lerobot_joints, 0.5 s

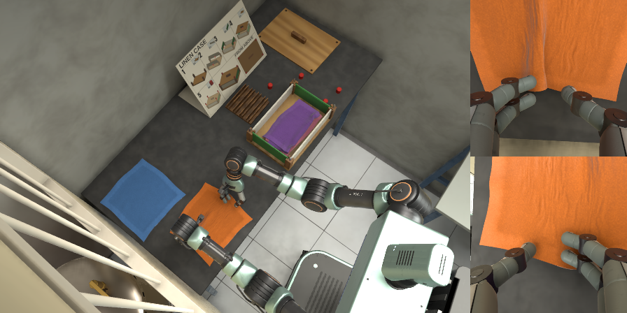R joints 42 -6 58 21 -105 17, 599 -90 826, -11 41 -90, 98 -10 -17, 28, tips 0 -23 145, 12 22 146, -12 22 147. L joints 53 -12 47 -8 -99 -2, 657 119 852, 2 0 -100, -98 19 -2, 28, tips 0 23 146, 12 -22 146, -12 -22 147. Torso joints 676. Base. Camera 354 269 2368, 19 -32 -93, -89 -46 -2
{"right_j1.pos": 42.4, "right_j2.pos": -5.7, "right_j3.pos": 58.2, "right_j4.pos": 21.4, "right_j5.pos": -104.8, "right_j6.pos": 16.7, "right_grip.pos": 22, "right_thumb_x.pos": 0.0, "right_thumb_y.pos": -23.0, "right_thumb_z.pos": 145.2, "right_index_x.pos": 11.5, "right_index_y.pos": 22.5, "right_index_z.pos": 146.4, "right_middle_x.pos": -11.5, "right_middle_y.pos": 21.8, "right_middle_z.pos": 146.6, "left_j1.pos": 52.8, "left_j2.pos": -12.4, "left_j3.pos": 47.1, "left_j4.pos": -7.8, "left_j5.pos": -99.1, "left_j6.pos": -2.4, "left_grip.pos": 22, "left_thumb_x.pos": 0.0, "left_thumb_y.pos": 23.2, "left_thumb_z.pos": 145.5, "left_index_x.pos": 11.5, "left_index_y.pos": -21.8, "left_index_z.pos": 146.4, "left_middle_x.pos": -11.5, "left_middle_y.pos": -22.3, "left_middle_z.pos": 146.8, "t1.pos": 676.4, "forward.pos": 0.0, "left.pos": 0.0, "turn_left.pos": 0.0}

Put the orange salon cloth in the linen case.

{"right_j1.pos": 40.9, "right_j2.pos": -3.3, "right_j3.pos": 61.0, "right_j4.pos": 22.3, "right_j5.pos": -106.4, "right_j6.pos": 16.2, "right_grip.pos": 23, "right_thumb_x.pos": 0.0, "right_thumb_y.pos": -22.9, "right_thumb_z.pos": 145.2, "right_index_x.pos": 11.5, "right_index_y.pos": 22.6, "right_index_z.pos": 146.4, "right_middle_x.pos": -11.5, "right_middle_y.pos": 23.3, "right_middle_z.pos": 147.4, "left_j1.pos": 52.9, "left_j2.pos": -12.4, "left_j3.pos": 46.9, "left_j4.pos": -7.8, "left_j5.pos": -99.0, "left_j6.pos": -2.3, "left_grip.pos": 23, "left_thumb_x.pos": 0.0, "left_thumb_y.pos": 22.9, "left_thumb_z.pos": 145.4, "left_index_x.pos": 11.5, "left_index_y.pos": -21.6, "left_index_z.pos": 146.5, "left_middle_x.pos": -11.5, "left_middle_y.pos": -22.6, "left_middle_z.pos": 146.7, "t1.pos": 676.3, "forward.pos": 0.0, "left.pos": 0.1, "turn_left.pos": 0.0}
